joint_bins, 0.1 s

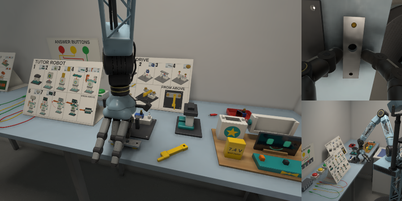R joints 42 43 45 128 -57 37 -150, 545 -40 31, -5 -2 -100, -95 -30 5, 30, tips 0 -27 176, 30 124 157, 0 26 178, -30 125 157. Torso joints 491. Base. Camera 246 -341 369, 78 48 -41, 53 -85 0

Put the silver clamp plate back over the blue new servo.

128 128 128 128 128 128 128 22 128 131 126 128 127 129 128 122 125 128 126 130 128 128 128 128
